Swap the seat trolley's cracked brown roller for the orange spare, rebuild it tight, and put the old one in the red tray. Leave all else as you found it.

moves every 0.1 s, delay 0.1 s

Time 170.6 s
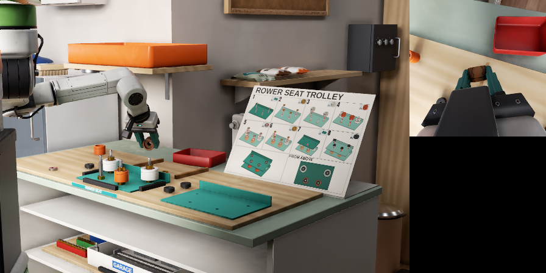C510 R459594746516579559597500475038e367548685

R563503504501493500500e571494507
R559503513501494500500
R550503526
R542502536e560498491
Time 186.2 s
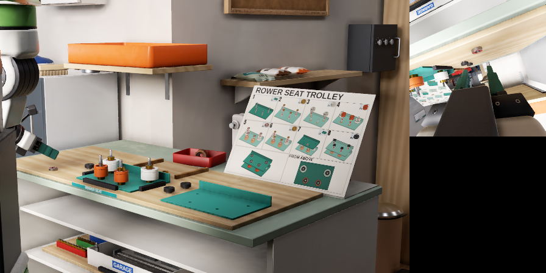C510 R382595718559550563431491572042e357611613

hold
hold
hold
R502504502
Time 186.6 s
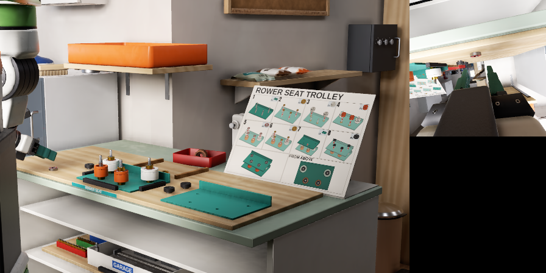C510 R381597720560547565426500568042e360612612

R504510505
R506516507
R507518507
R505514505
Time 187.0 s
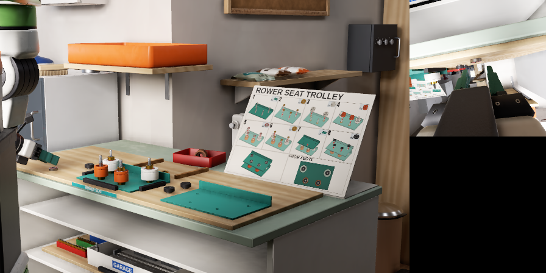C510 R382600722560547565426500568042e362613612

R503509502e501500498
R501504501e499500498
hold
R500500500
